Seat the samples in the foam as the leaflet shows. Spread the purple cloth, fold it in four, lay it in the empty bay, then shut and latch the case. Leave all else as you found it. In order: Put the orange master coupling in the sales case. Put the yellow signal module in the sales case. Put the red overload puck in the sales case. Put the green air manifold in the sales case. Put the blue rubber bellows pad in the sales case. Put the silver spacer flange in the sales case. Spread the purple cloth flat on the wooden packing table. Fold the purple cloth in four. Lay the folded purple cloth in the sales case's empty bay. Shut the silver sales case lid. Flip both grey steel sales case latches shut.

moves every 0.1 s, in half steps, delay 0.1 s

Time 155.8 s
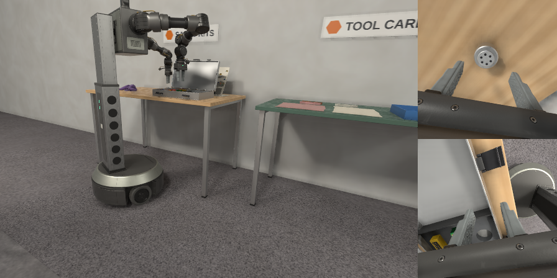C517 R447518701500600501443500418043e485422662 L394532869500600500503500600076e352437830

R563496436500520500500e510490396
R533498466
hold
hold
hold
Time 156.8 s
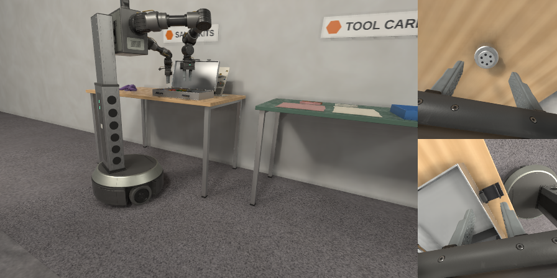C517 R460517688500600501432501426043e488421642 L394532868500600500503500600076e352437830

hold
hold
L497520497
L494540495
L493550496
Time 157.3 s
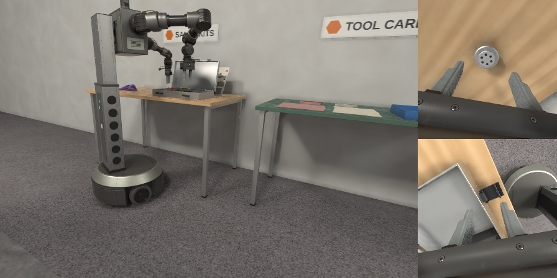C517 R460517688500600501432501426043e488421642 L394533868500600500503500600076e352438830

L496548499501500499500
L497546497
L499540499
L500524500
L500510500
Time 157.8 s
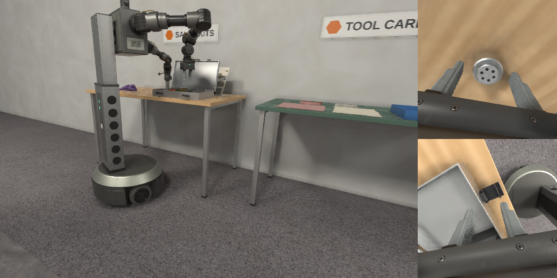C517 R460517688500600501432501426043e488421642 L392545868500600500503500600076e353447829

hold
L500502500500500500464
hold
hold
hold
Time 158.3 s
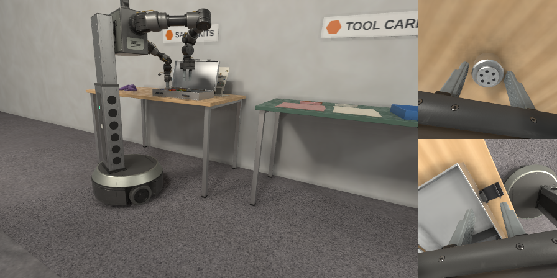C517 R460517688500600501432501426043e488421642 L392546868500600500503500600053e354447828

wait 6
L499504501
hold
hold
hold
L500456500
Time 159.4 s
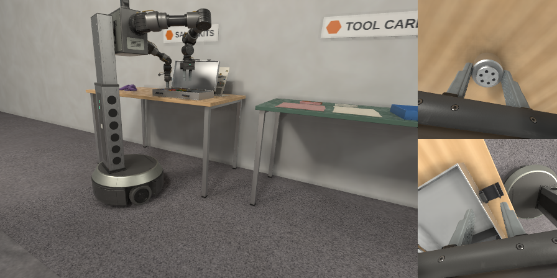C517 R460517688500600501432501426043e488421642 L392546868500600500503500600049e354448828

L500410497
L501394487500502500500
L497410470500508500500e459426522
L497438444500516500500
L497466417499522501500
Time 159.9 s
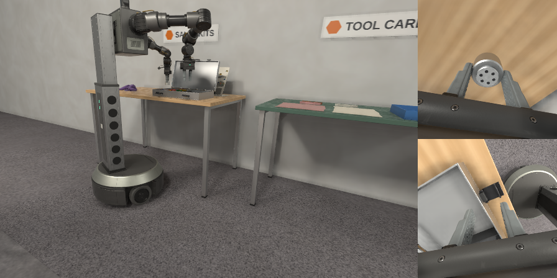C517 R460517688500600501432501426043e488421642 L392527865500600501506499600049e345433833

L496486397499526501500
L494496387500530500500
L493500384499532499500
L495500383497532500500e497490500
L495500386499530501500
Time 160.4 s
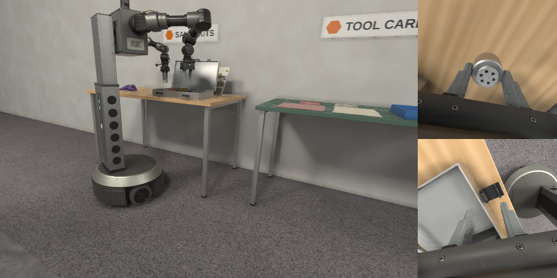C517 R460517688500600501432500426043e488421642 L391523839500600501530499595049e336428836

L496502384499532501500
L496502381497532500500
L498500383499532499500
Re499498501 L502502387500532500500e558500482
L511502389499530501500e574496475
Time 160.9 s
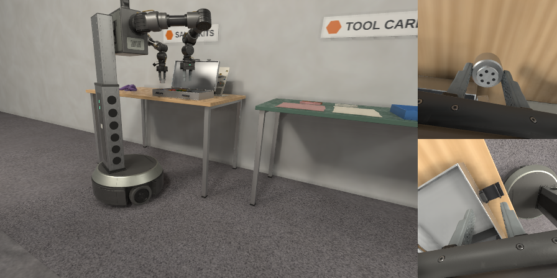C517 R460517688500600501432500426043e488421642 L389522808501600501556499583049e342428835

L519500388499530501500
L526500392500532500500
L534500393500532500500
L539500396499530501500e597502439
L545502398499530501500e601478426
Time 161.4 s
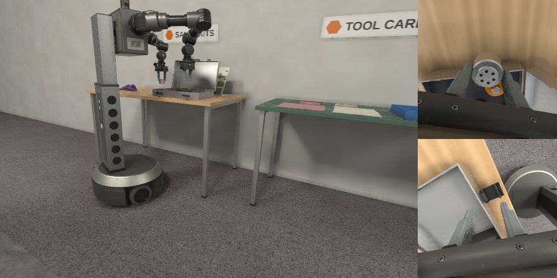C517 R460517688500600501432500426043e488420642 L395522779500600501578499563049e365429824

L554502401500532500500e597476418
L558500402500532500500e586490416
L558500399499532499500e577498411
L558500402499530499500
L560500403500530497500
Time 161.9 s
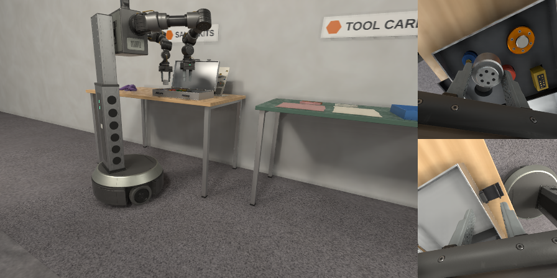C517 R460517688500600501432500426043e488421642 L409523752499600500592500538049e389426802

L550512414500526500500
L540526431500522500500
L526548459499514499500
L510564485
L501546499
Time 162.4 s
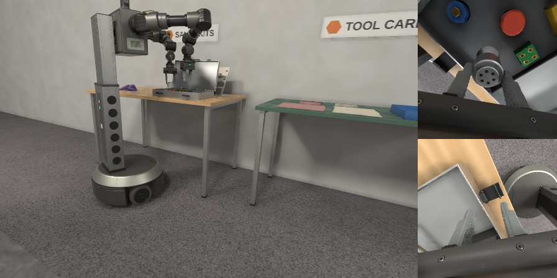C517 R460517688500600501432501426043e488421642 L421528732500600500599500517049e401432782

L497516503501500499500
hold
hold
L500502500
L499506501
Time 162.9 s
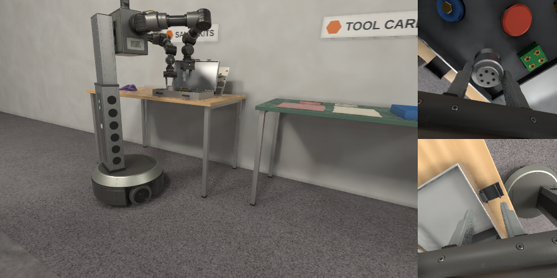C517 R460517688500600501432501426043e488421642 L421534731501600501599499517049e401436781

L499510501
L499512501499500501500
L500512500
L500512500
L500512500
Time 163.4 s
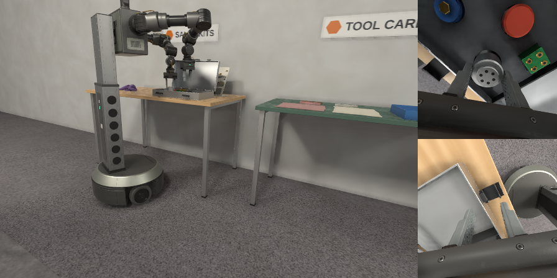C517 R460517688500600501432501426043e488421642 L421536732500600500599500517049e401438781

L497514500
L497512500
L500512500
L500512500
L500512500
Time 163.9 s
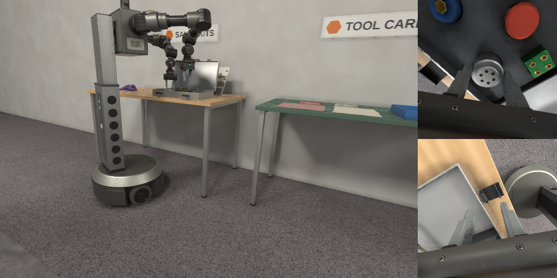C517 R460517688500600501432501426043e488421642 L421539732500600500599500517049e401440781

L500512500
L500512500
L500512500
L500512500
L499512499
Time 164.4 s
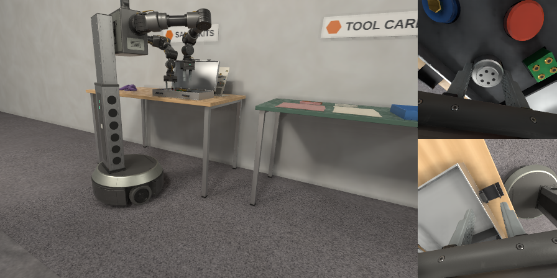C517 R460517688500600501432501426043e488421642 L421542732500600500599500517049e401443780

L499510499
L500500500
hold
hold
hold
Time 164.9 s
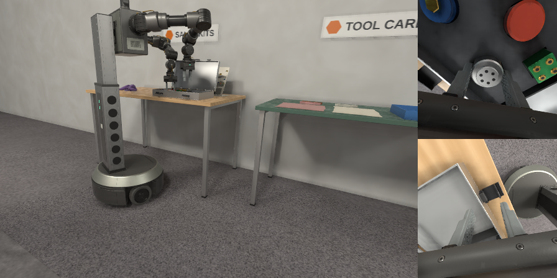C517 R460517688500600501432501426043e488421642 L421543732500600500599500517049e401443780

hold
hold
R487492539500504500540 L499502499500500500510
R473482575500508500540 L499496499
R467478594500510500540 L499464501
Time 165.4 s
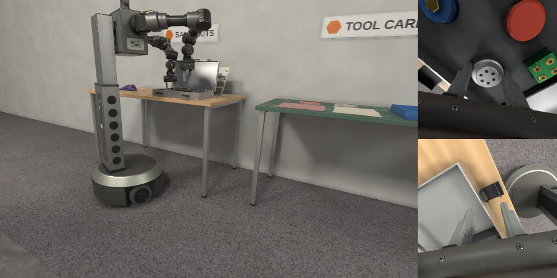C517 R459517691500600501432501427043e488420645 L421543731500600500599500517049e401443780

R467478594500510500540 L499430504500500500540
R466478593500510500540e474476595 L496412510500498500540
R465478590500510500535 L493414520500494500537
R467478591500510500500 L487430545500488500500
R467478594500508500500 L481450572500482500500
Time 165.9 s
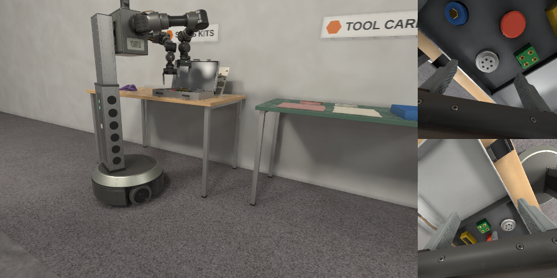C517 R450510715500600500425500434103e482415671 L420526733500600500598500518102e400431784

R467480594500508500500 L475464591500476500500e451462579
R469480585500508500500 L473468596500474500500e445460577
R480488552500506500500 L472470598500474503500e438466579
R492496517 L470470597500476503500e435460570
L473470596500476500500e429450565
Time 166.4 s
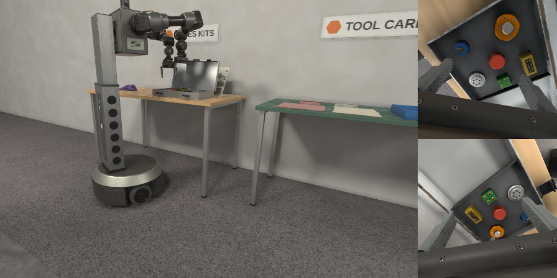C517 R443505737500600499421500439110e472412690 L414514757500600500592500539110e387421804

L474468595500474500500e427454558
R500502500 L473470596500474500500e424466555
L471472592500476500500
L482484559500486500500
L494496522501494501500
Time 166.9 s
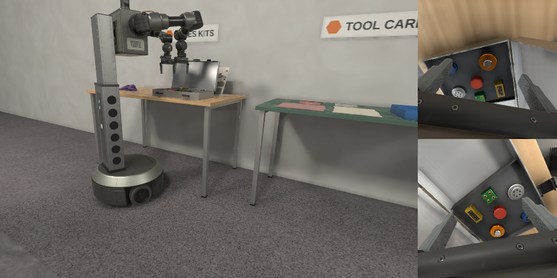C517 R443505737500600500420500440110e472412690 L407506782501600500581500559110e367411820

hold
hold
R501502499
hold
hold
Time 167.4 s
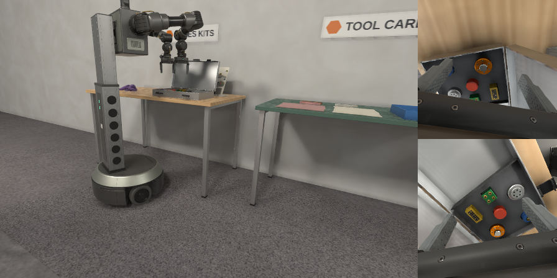C517 R443505737500600500420500439110e472412690 L406505785500600500579500561110e365410821

R499500501 L499502501
hold
R500502500
hold
hold
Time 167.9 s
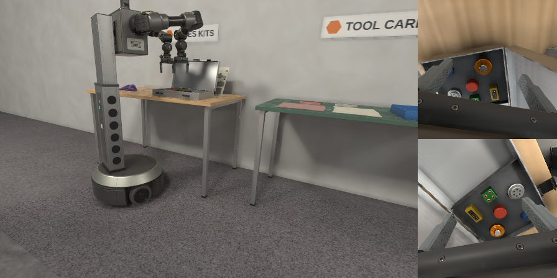C517 R443505737500600500420500439110e472412690 L406505785500600500579500561110e365410821

B500500501
B499500505
B497500512
B495500519
B494500525
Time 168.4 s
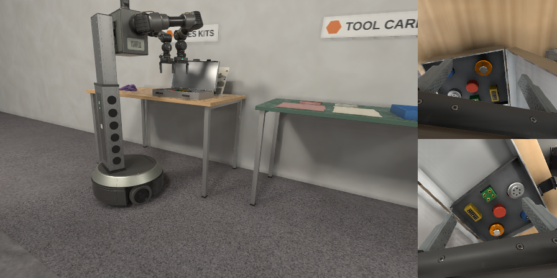C517 R442505739500600500421500438110e472412692 L404505786500600500579500562110e363410821

L494502500 B493500531
B491500536
R499502501 L499502501 B489500542
B488500548
B487499552
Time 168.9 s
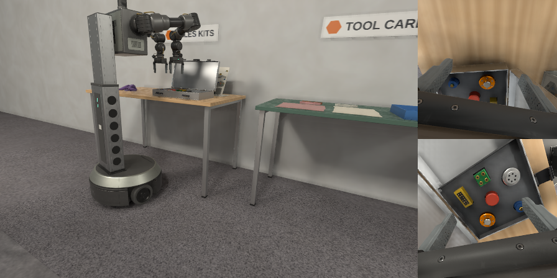C517 R430505748500600500429500429110e466412705 L387505790500600500570500571110e342410820

B486499557
B485499562
B484499566
B483499569
B482499573
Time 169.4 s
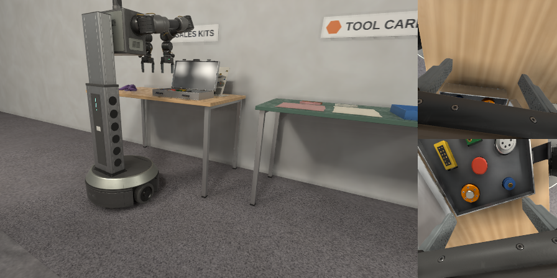C517 R408505761500600500447500415110e452412727 L357505793500600500553500585110e306410812

R497500499 L497500497 B481499575
L497502499 B480498580
B480498583
B480498581
B479498584
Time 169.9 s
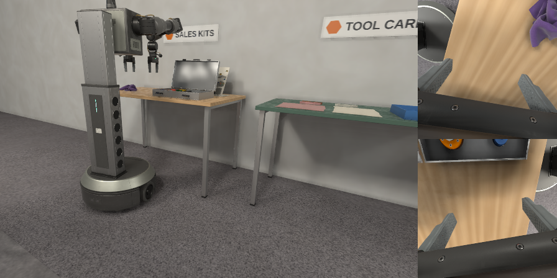C517 R374505770500600500473500404110e427412750 L316505785500600500526500596110e262410789

B479498584
B479498584
B478498586
B479498585
B479498584
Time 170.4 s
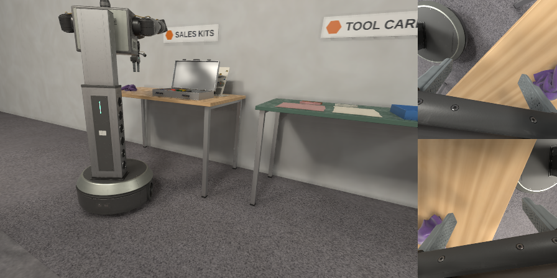C517 R337505768500600500505500400110e393412766 L277505764500600500494500600110e224410751

B479498583
B480498580
B481498578
B482498574
B482498572
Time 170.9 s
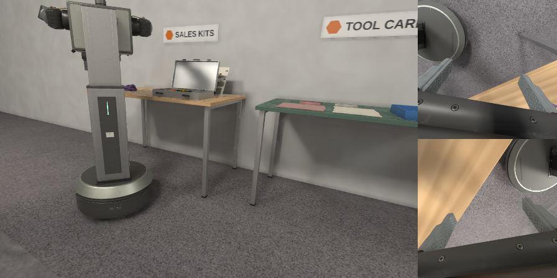C517 R303505754500600500536500407110e357412770 L247505732500600500464500593110e200410703

B483498569
B484498565
B485499561
L502502501 B486499556
B488499551
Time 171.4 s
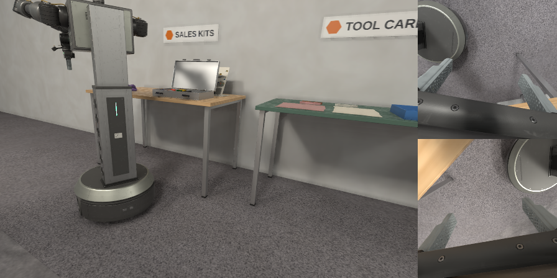C517 R279505736500600500558500419110e327412765 L230505701500600500442500581110e193410661

L503502503 B489499547
B490499543
R501502501 B491499536
B493499530
B494499524
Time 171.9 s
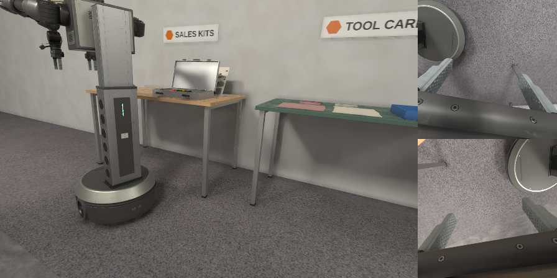C517 R266505721500600500571500430110e309412757 L224505678500600500429500570110e194410633

B496499518
R502504503 L501502504 B498499512
hold
B503499499
B509499490
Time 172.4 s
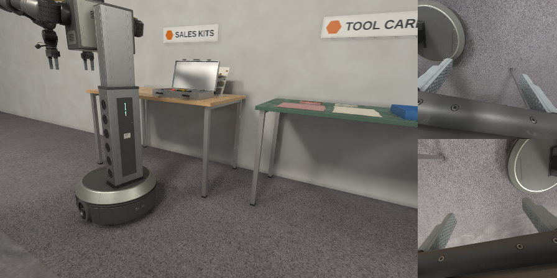C517 R263505716500600500575500434110e304412755 L223505671500600500425500566110e196410624

B517499480
R498504504 B526499472
R498504507 L498504507 B534498465
B540498457
B546498449
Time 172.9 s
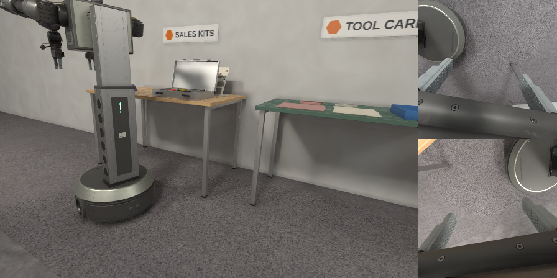C517 R265504731500600500568500426110e309412765 L221505690500600500432500574110e188410646

L503502503 B551497443
R504502501 B555497435
L502502504500502500500 B559497430
L502502504 B563496426
B563496423
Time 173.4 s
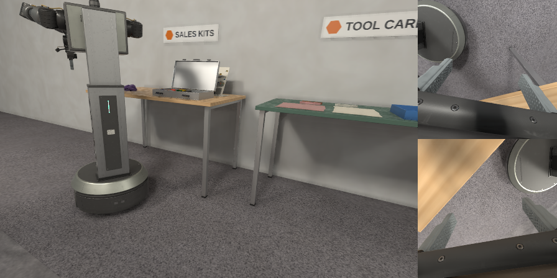C517 R274504766500600500548500412110e325412789 L221505738500600500452500588110e179410703

B564496421
B563496423
B562496423
B559496426
B556496431
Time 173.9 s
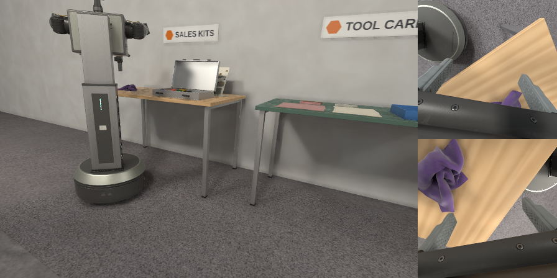C517 R296505806500600500520500402110e351412812 L237505794500600500481500598110e186410773

B552497436
B546497444
L499500496 B539498451
B533498460
R498500496 B526499470
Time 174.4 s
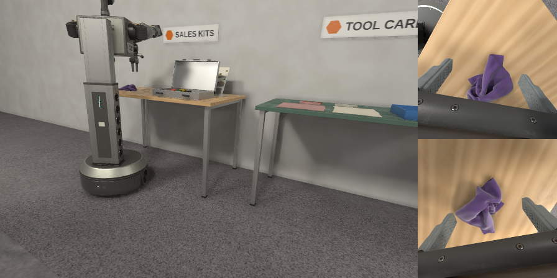C517 R321505831500600500497500400110e377412824 L261505833500600500504500600110e207410824

B518499480
B509500490
R494500496 L494500494500498500500
hold
hold
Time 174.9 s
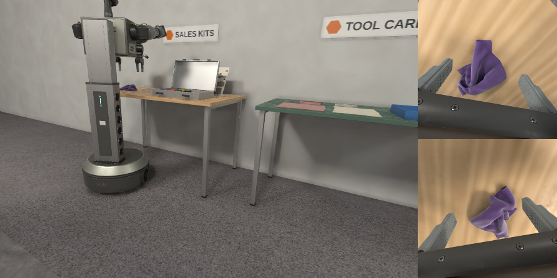C517 R329505838500600500490500400110e384412827 L269505844500600500510500599110e214410838

hold
hold
hold
hold
hold
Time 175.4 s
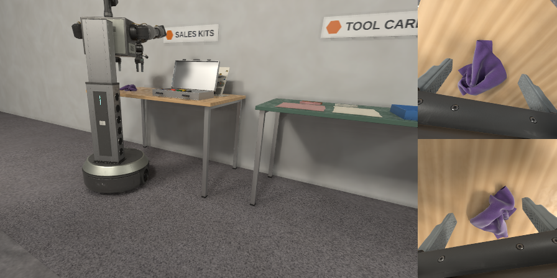C517 R329505837500600500490500401110e384412827 L269505843500600500510500599110e214410838

hold
hold
R486540492500500500460 L506540498500500500460
R472576483500500500460 L512576494500500500460
R463594479500500500460 L512594492500500500460
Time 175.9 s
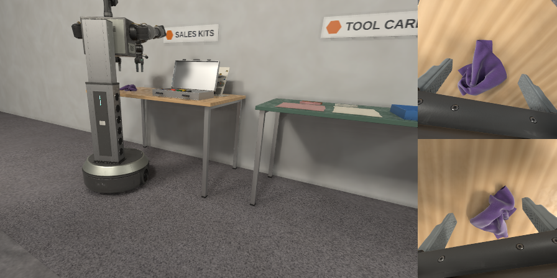C517 R328507837500600500490500401110e383414827 L270507843500600500510500599110e215413839

R465590481500500500460 L512590494500500500460
R465594477500500500460 L514592490500500500460e524564509
R465590479500500500462 L514588490502500498470
R469588481e458562499 L512588492
R476586485 L510586494
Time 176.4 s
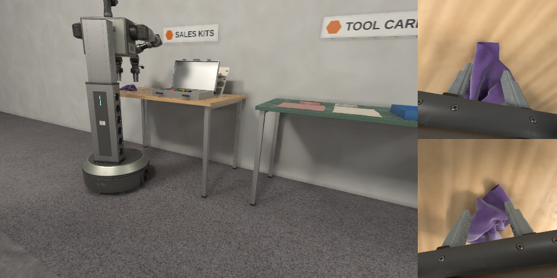C517 R318532831500600499490499401049e372434830 L273532841500600500510500599041e222431842

R486578490 L506580498
R494570494 L502572498
R500550498 L500550498
R500528500 L502526500
R500512500 L500512500
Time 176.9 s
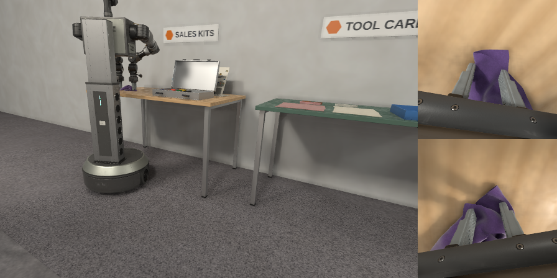C517 R315551829500600499489499401040e366448828 L274551840500600500510500599040e225446841

hold
R500506500
hold
R500506500500500500490 L500506500498500500490
R500506500500500500490 L500506500498500500490
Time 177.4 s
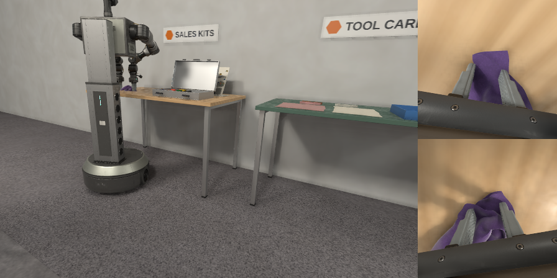C517 R315552829500600500490500401040e366449828 L275552840500600501510499599040e225447841

R500508500500500500490 L500508500500500500490
L498508500500500500490
R500508500500500500490 L498508498500500500490
R500508500500500500490 L498508500498500500490
R502508500500500500490 L500508500498500500490
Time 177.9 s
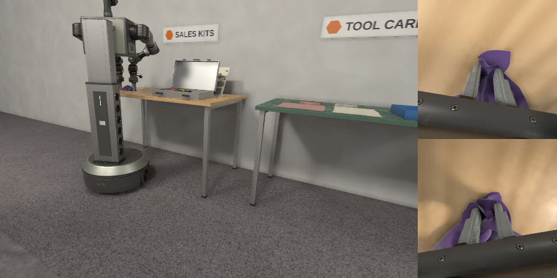C517 R315551829500600500490500401021e366449828 L275552840500600501510499599021e225447841

R502508500500500500490 L500508500500500500490
R500508498498500498494 L500508500500500500494
R500508498498500498494 L500508500500500500494
hold
hold
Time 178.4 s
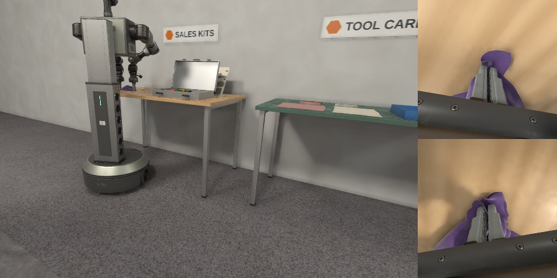C517 R315551829500600500490500401005e365449828 L275552840500600501510499599004e225447841

R506468508500498500500 L500468508500498500500e498464506
R512426518502496500500e518432512 L500426518502496498500
R517402526506496500495 L503402524504496498500
R517402524506496500500 L503402522504496498500
R521404529506496498500 L505404528506496500500
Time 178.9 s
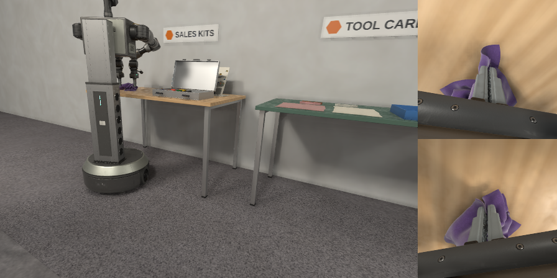C517 R317539832500600502492502400004e368438829 L275539843501600502508498600002e223436842

R523412537508496498500 L507412536508494500500
R525418547510496498500 L511418546510494498500
R529422557512496496500e522428491 L513420552512496498500e500436496
R532422559512494496500e522428489 L513422554514496498500e506438494
R532422561514494498500e524434487 L515422556514496498500e508440492
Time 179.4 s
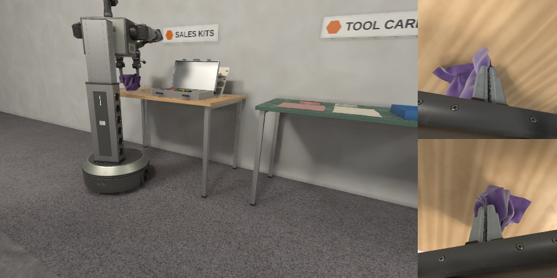C517 R323515843502599511496511401002e375419829 L277515853502599510504490599002e221419841

R532424561514496498500e524442485 L517424556514496498500
R532424563516496498500e524444483 L517424556514494498500
R532424563514496498500e522446481 L515424554514494498500
R532424563514494498500 L515424556514496498500
R532426565516496498500 L516426558516496498500
